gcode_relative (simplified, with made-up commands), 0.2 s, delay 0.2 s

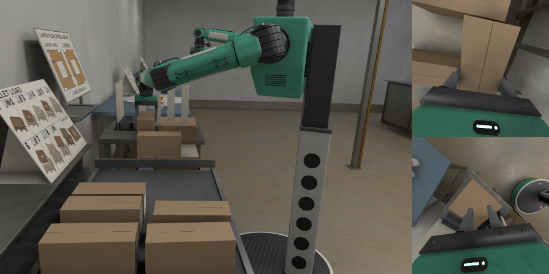R 657 -608 1158, 2 1 -100, -98 22 -1, 33. L 690 11 916, 0 -2 -100, 90 43 -1, 80. Base. Camera -124 1448 1267, 31 -91 -26, -94 -34 4

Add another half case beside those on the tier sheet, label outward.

T2 G91 G1 X-6.4 Y1.0 Z-22.1 A0.6 B-0.2 C0.5 S66.4
